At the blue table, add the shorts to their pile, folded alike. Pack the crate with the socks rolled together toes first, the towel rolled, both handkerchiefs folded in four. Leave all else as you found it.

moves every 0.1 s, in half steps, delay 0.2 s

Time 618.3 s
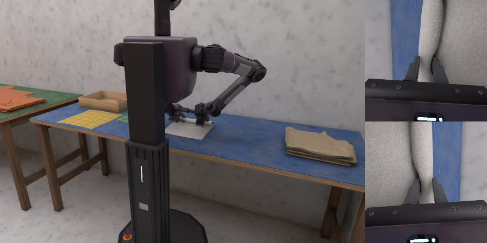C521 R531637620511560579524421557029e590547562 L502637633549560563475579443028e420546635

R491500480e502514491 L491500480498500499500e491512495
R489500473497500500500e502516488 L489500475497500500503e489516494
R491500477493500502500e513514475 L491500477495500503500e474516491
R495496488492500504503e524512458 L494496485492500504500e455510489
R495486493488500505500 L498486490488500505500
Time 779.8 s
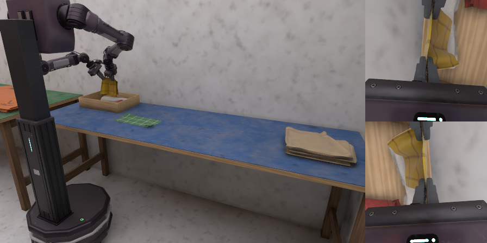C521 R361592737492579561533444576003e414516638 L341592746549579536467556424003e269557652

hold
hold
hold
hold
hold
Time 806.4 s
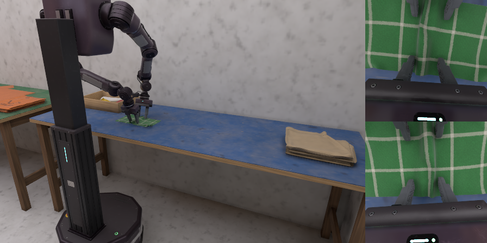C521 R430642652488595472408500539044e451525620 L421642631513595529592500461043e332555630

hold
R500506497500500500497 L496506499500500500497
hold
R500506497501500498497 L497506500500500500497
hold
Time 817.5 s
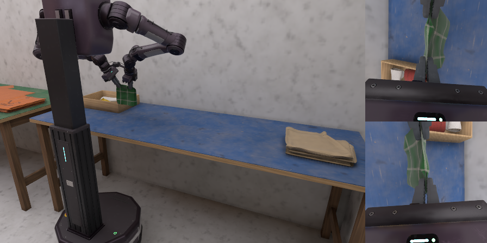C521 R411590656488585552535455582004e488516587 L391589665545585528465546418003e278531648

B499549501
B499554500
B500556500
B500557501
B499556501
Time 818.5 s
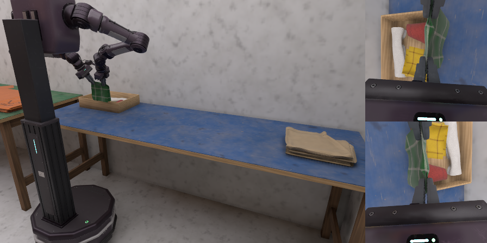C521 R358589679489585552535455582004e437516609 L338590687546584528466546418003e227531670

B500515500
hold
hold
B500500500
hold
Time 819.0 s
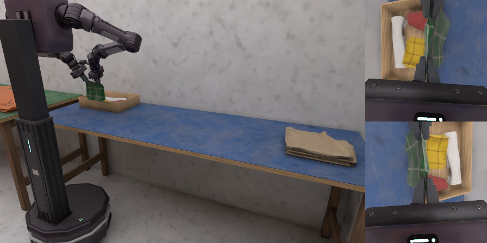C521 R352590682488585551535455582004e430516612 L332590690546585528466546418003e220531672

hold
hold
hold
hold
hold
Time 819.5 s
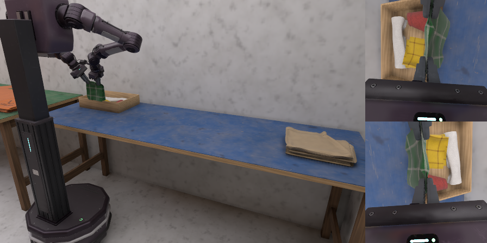C521 R351589682488585552535455582004e430516612 L331590690546585528466546418003e220531672

hold
hold
hold
hold
hold
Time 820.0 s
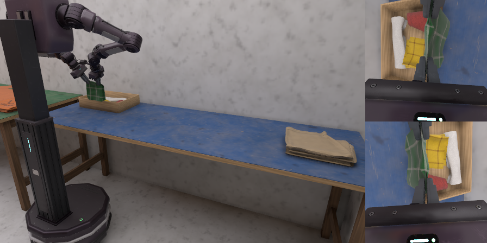C521 R352589682488585552535455582004e430516612 L331590690546585528466546418003e220531672

hold
R500500516501500498500 L500500516503500500500
R502498535504500498500 L502498535504500498500
R504496555507502498500 L503496557507500498500
R505496569508502496500 L504494571508502496500
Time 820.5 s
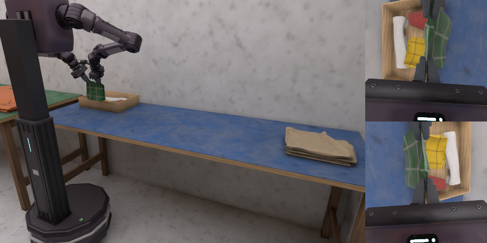C521 R352589685489584553534454582004e429517614 L332589694546584529466547419003e220530673

R506496575509500495500 L506496575508502496500
R509496574511500496500 L506498575510500498500
R511498571510500498500e486494530 L509498574510500498500
R511500571508500499500e483492533 L511500571508500496500
R514504571507502498500e480496533 L512502570
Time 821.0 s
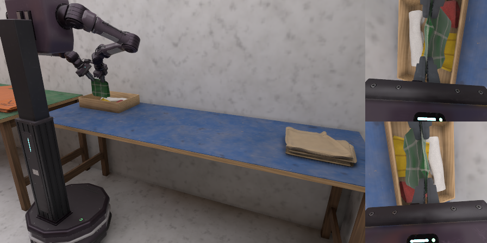C521 R354588706492580559533446577004e425517623 L334588715548580535467554423003e223529677

R515504572e478498533 L513504573503500500500
R515506572e475498534 L513506573503500500500
R515510570e472498534 L514510571
R516512565 L515512567
R517512561503500500500 L516512562
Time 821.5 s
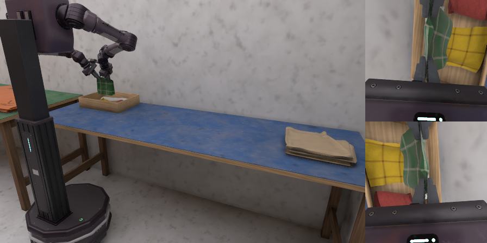C521 R358590727493579562533444576004e418516632 L338590735549579537467556424003e231530682

R518514556 L517514555503500500500
R519516549 L516516547
R518520541 L515518541
R518522535 L515520538
R512520526 L511520527
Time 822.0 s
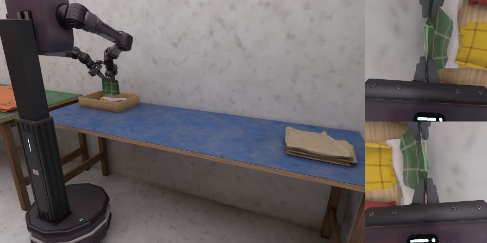C521 R362594742493578562533443575004e410517639 L342594751550578538467557425003e241532687

R509516515 L507514516
R505508507 L502508507
hold
hold
hold
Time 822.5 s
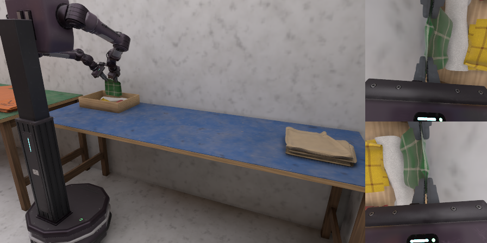C521 R364597747493578562533443575004e407518641 L344597755550578538467557425003e246532688

hold
hold
hold
hold
hold
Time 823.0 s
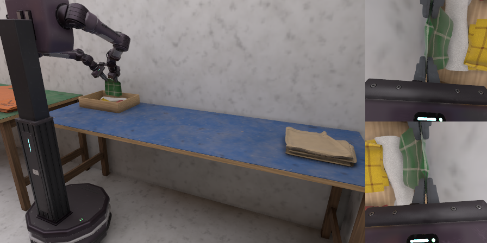C521 R365597747493578562533443575004e407517641 L344597755550578538467557425003e246532688

hold
hold
hold
hold
hold
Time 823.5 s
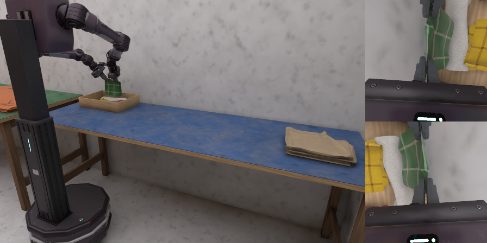C521 R365597747493578562533443575004e407517641 L344597755550578538467557425003e246532688

hold
hold
hold
hold
hold
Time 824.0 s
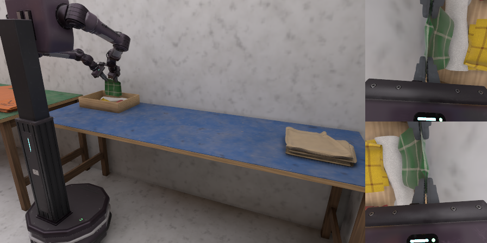C521 R365597747493578562533443575004e407517641 L344597755550578538467557425003e246532688

hold
R500502497 L500502497
R499508494501500498500 L498506493
R498514490 L495514491503500500500
R494520485504500498500 L493520486504500498500
R492524481505500497500 L491524482505500497500
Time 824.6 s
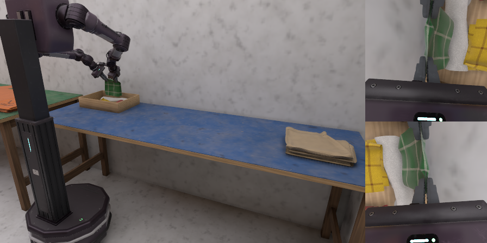C521 R364598746493578563532442575004e407518641 L344598755550578538467558425003e245533687

R491526477505502497500 L489524478505500497500
R489524475507500498500 L488524474507500498500
R489522473507500498500e509508486 L489522473507500498500
R489522470507500498500e509506489 L489522470507500498500
R488520467507500498500 L487522469507500498500
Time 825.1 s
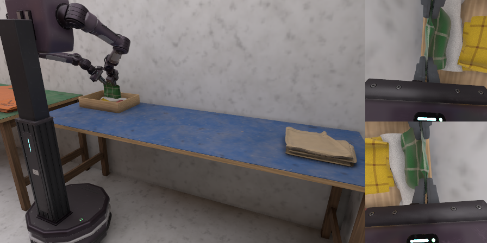C521 R362604741495575566531438572004e408522638 L342604750551575542469562428003e240535683

R487520466507500498500 L487520469507500498500
R487520469505502497500 L487518469505500497500
R487520469 L485520467504500498500
R485520467 L485520467
R487520469 L485520467500500500500
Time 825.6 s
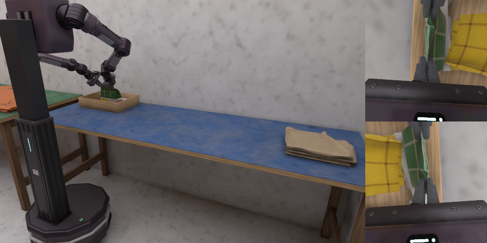C521 R358610733497571570530434569004e409525634 L338610741553571546470566431003e234537678

R485520467 L485520467
R487520466 L485520467
R487520469499500502500 L485520467499500502500
R487522469 L486520470
R487522469493500502500 L486524470493500502500
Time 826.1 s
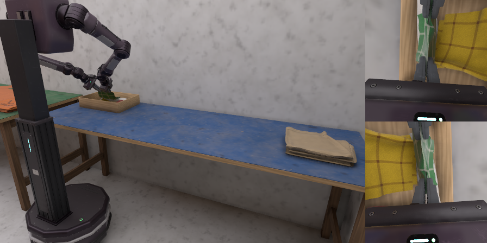C521 R354615724497571570530434569004e410528631 L334615733553571546470566431003e230537674

R487524469488500505500e500502497 L487524469488500505500
R489526470484500507500 L487526469485500509500
R490526471484500507500 L487526471484500507500
R490526474484500507500 L489526475484500507500
R491526477482500509500 L489526478482500509500
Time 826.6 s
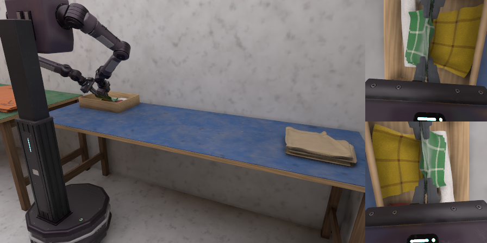C521 R351621716493578562533443575004e409529630 L331621725550578538467558425003e229538673

R494526479481500508500 L492526481480500509500
R494526482481500508500 L494526482481500508500
R496522486484500507500 L495520488484500507500
R498514490489500504500 L495514491488500505500
hold
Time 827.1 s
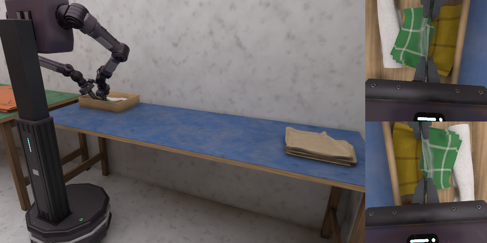C521 R349628711487587548536459584004e406532630 L328628720544587524464542416003e233539674

R500502497497500500500 L498504496
hold
hold
hold
hold
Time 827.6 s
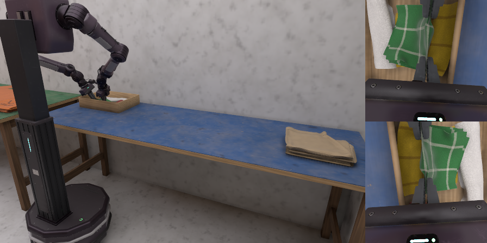C521 R348630710486588545537463585004e406532631 L328630719543588521463538415003e234539674

hold
R500502497
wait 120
R501500498 L500500500
R502496504503502500500 L502496504
R505490509 L504492508503500500500e502492510
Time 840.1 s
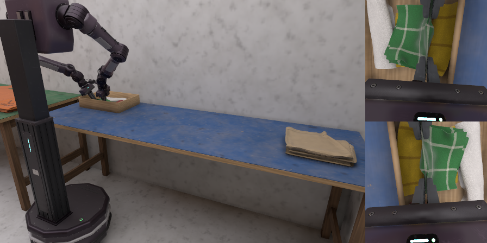C521 R348630710486588545536463585004e406532631 L328629719543588521463538415003e234539674

R509484515504500498500 L506486515506500499500
R510480519505500497500 L509480520507500498500
R509480520505500497500 L509478520
R509480520504500498500 L509478520504500498500
R511480522504500498500 L511478522505500497500
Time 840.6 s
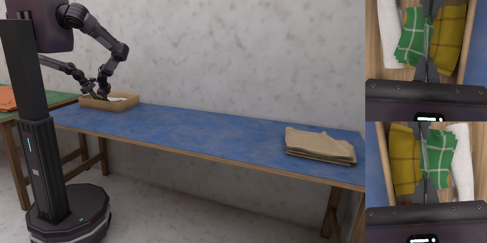C521 R350625715487587548536459584004e406530632 L330625724544587524464541416003e235538677

R511478522504500498500 L509480523
R511480522504500498500 L509480520503500500500
R512480520 L509480520503500500500
R509480520503500500500 L509480520503500500500
R509480520 L509480520503500500500
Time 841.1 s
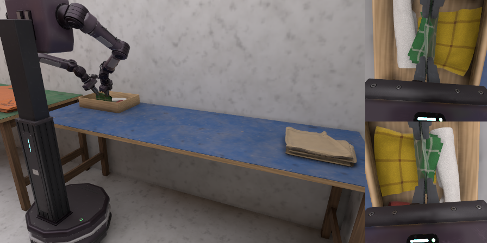C521 R353619721488585551535456582004e407528633 L333619730545585527464545418003e236537679

R509480520503502500500 L509480523503500500500
R509480520504502498500 L509480523503500500500
R509486515 L507486514
R507490511 L505490509501500498500
R503494505
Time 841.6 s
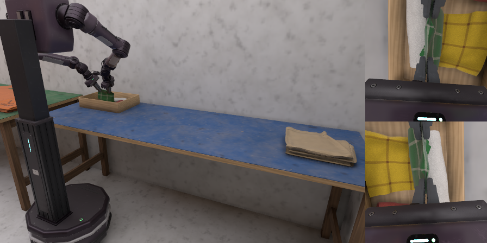C521 R356614727489584553535453581004e407525635 L335614736545584528465546419003e239536681

hold
hold
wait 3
R498506493503500500500 L497506495503500500500
R497512487504500498500e504500498 L496510489504500498500
R494518482507502498500 L493516484507500498500
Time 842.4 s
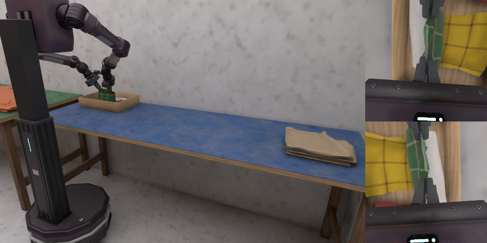C521 R356613728489584553535453581004e407525635 L336613737546584529465547419003e238536681

R492520481508502496500 L491522480510502498500
R492524475509502495500 L491524480511502496500
R491522477509502495500 L491522480509502495500
R491524477 L491522480
R492524478502504501500 L491524480500502500500
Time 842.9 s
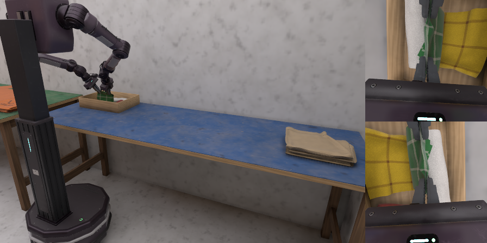C521 R354618723493580559535446577004e408528633 L334618732549580534465554423003e234537677

R492524478499504502500 L492524481499504502500
R491524477497504500500 L492522481496504502500
R492522478496504502500 L491522480496504502500
R491522477495504503500 L491522480496504502500
R492522478495504503500 L492522481495504503500
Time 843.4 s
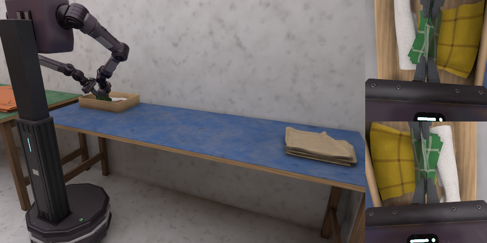C521 R351625718494580559537447576004e406531631 L332624727550581532463553424003e233538675

R492520478492504504500 L494522482491502505500
R492522478488504505500 L493522484489502507500
R492522481488504505500 L493520484489504507500
R494518485491502505500 L494516485491504505500
R496512489493502505500 L495512491492502504500
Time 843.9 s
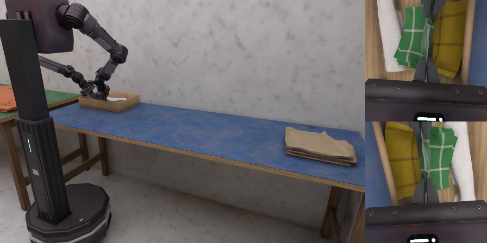C521 R349630712493585552542455579004e404534629 L330630723547585524459546421003e235539676

R499506492 L498506493
L500502497499500502500
hold
hold
hold
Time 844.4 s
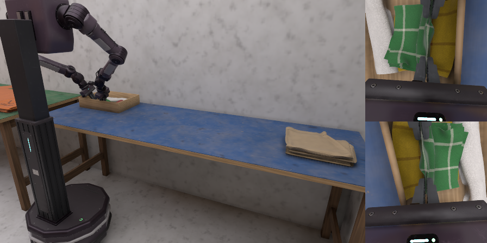C521 R348632710491587549544459580004e404535629 L329632721546587519457541420003e236539676

hold
hold
R503500500
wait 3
R498500496497494500500 L496502492499494502500
R498500493493490502500 L495500488495490503500
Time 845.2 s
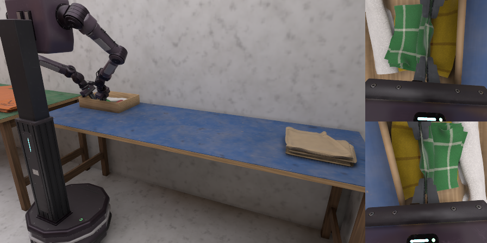C521 R349632711491587549544459580004e404535629 L329632721546587519457541420003e236539676

R499500494493490505500 L493500486495488503500
R499500494495490503500 L493500486495490503500
L496502489496494502500
hold
hold
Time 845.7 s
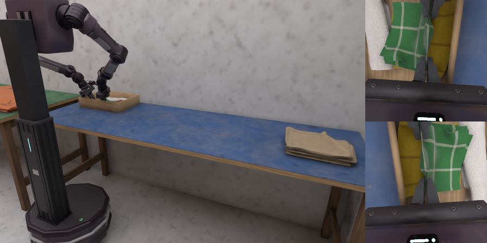C521 R348632710485589544537464585004e404533630 L328632718542589519463536414003e235540675

R500500497500500500500
hold
hold
R501502498
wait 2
R500500497500500500510 L498500499500500500510
R500500497500500500507 L498500499500500500508
hold
R501502498
hold
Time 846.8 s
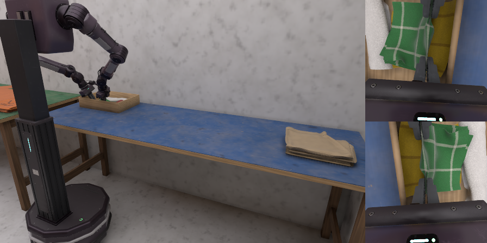C521 R348632710485589544537464586010e405533630 L328632718542589519463536414009e235540675

hold
hold
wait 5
R500496497e503492505 L499498494
R498492493 L498494493
R498488490 L496488492
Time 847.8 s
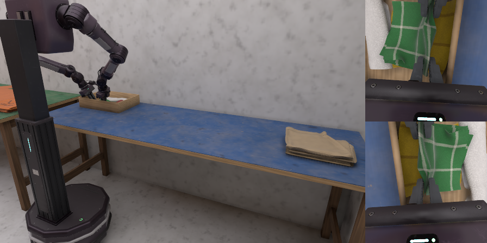C521 R348632709485589544537464586011e405533630 L328632718542589519463536414011e235540675

R497484487 L496482489
R495480488 L495480488
R495480488499500502500 L494482485499500502500
R495480488 L494480485
R495476488497500500503 L496476489497500500504
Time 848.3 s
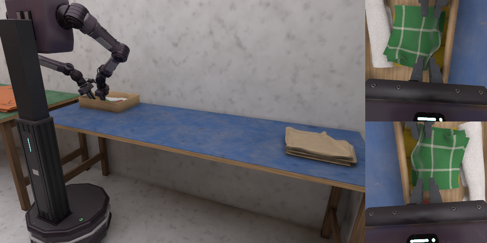C521 R347627707485589543537465586011e408531629 L327627715541589519463536414011e232538674

R498470493497500500500 L498470493496500502500
R500460500496500502510 L500460500496500502510
R503452505495500503500 L503452505496500502500
R505446509493500502513 L505446509495500503523
R509444518493500502500 L509444518495500503500
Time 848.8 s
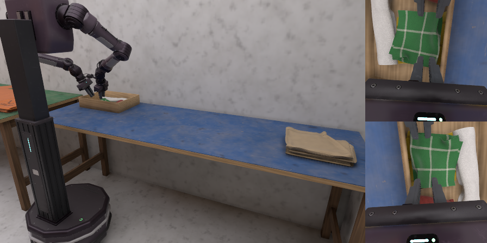C521 R347617706483590540538468587021e411528629 L326617715540590516463532413011e230535676

R511446525496500502506e505472522 L512446523496500502526
R509458523496500502500 L512456523496500502500
R506468518 L509468518496500502500
R504484508 L504484508
hold
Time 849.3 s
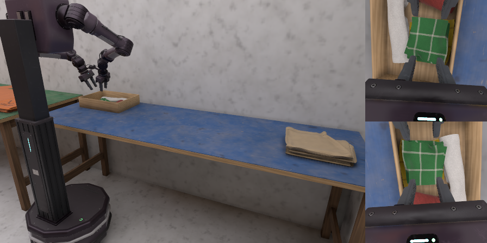C521 R349604712482591536538472588040e412523633 L329604721538592512462528412041e234533682

hold
hold
R509492486501500496506 L491492495504500501505
R520482472503502490517 L479482491510498503517
R530472457507504485500 L466472482516496506500
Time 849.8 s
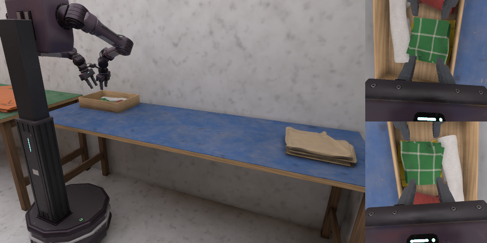C521 R350602711483592537538472588040e413522633 L328602721538592513462528412041e233532682

R534466443508506481529 L458466476519494508529
R537468437508506478500 L456468472521494509500
R537472437508506478527 L457472470521494509515
R535478436508508478500 L459476468521492509500e461472488
R532482430508510478509 L460478464522490508509e462472487
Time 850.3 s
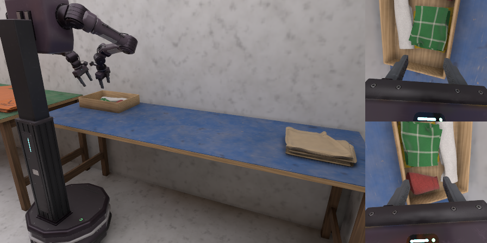C521 R359594697501590544536459584078e422519625 L317594715530590531464541416078e221527678

R529482428508510478500 L461482460522490508500
R526484431509510479508 L462486458522492508509
R519490448508508484500 L470490467516494506500
R507496467503504490500e486506514 L479494478510496503500
R493500474502502494500e484456567 L488498483507496504500
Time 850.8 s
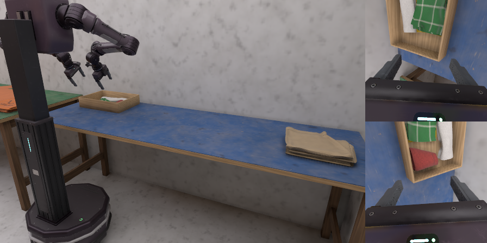C521 R367588680521584550534446577095e423522619 L307588705521584550467554423096e211519674

R500500474502504494500e478404609 L488498483507496504500
R509500474502504491500e456380622 L487496481509498502500
R517498473500504490505e436384606 L487496481507498501504
R519498474502506491500e435410582 L488498483507498501500
R515500476501506493500e435436560 L493500484506498502500
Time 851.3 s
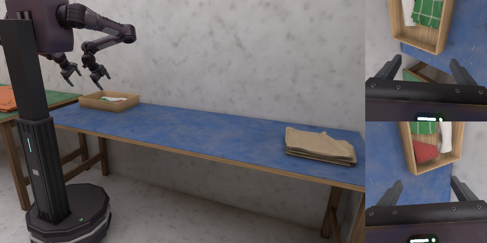C521 R368587673528581552532441574095e414499644 L304587701517581556468559426096e210513677

R508502478501504493500e431452549 L494500485506496502500e528484539
R508500481501502493500e437462539 L490502484504496501500e534484541
Re464474522 L488500493503498503500
L494502495
hold
